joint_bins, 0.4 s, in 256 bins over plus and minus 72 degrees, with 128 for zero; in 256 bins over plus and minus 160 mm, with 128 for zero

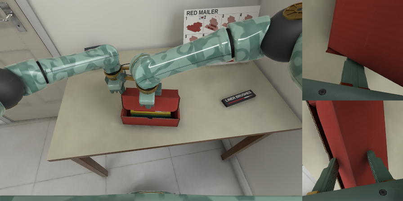R joints 99 5 -116 93 97 -77 29, 466 10 149, 26 -1 -97, 96 -5 26, 53. L joints 75 23 -90 70 104 -85 -20, 540 124 87, -1 -12 -99, -100 3 0, 0. Torso joints 363. Base. Head 0 55. Camera 128 0 619, 58 0 -82, 0 -100 0

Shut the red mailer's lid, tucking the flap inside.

126 121 115 141 92 120 168 109 128 128 128 128 128 128 128 7 128 128 128 128 128 128
